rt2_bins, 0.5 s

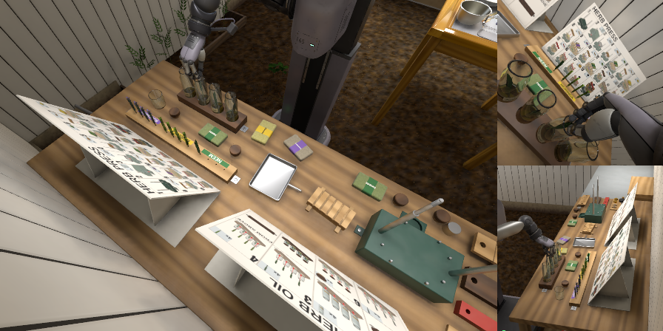R 458 -196 141, 0 0 -100, 100 0 0, 3, tips 12 31 105, 21 46 106, 6 46 106, -8 35 52. Base. Camera 863 277 652, -40 -28 -87, -58 82 0

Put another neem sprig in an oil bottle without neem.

0 128 128 128 128 128 128 188 128 121 127 127 137 127 128 136 127 128 128 130 128 128 128
